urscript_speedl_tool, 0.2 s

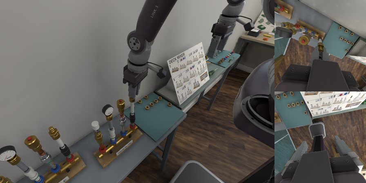R 373 294 637, 0 100 0, 72 0 69, 94. L -11 383 435, -10 99 6, 52 0 86, 13. Base. Camera 677, 1 65 76, 100 -1 0

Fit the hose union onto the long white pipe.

speedl(in_tool([0.000, 0.000, 0.000, 0.00, 0.00, 0.00]), a=5) # right
rq_move(0) # right
speedl(in_tool([-0.006, -0.004, 0.023, 0.00, 0.00, 0.00]), a=5) # left
rq_move(255) # left
set_base([0.000, 0.000, 0.00])
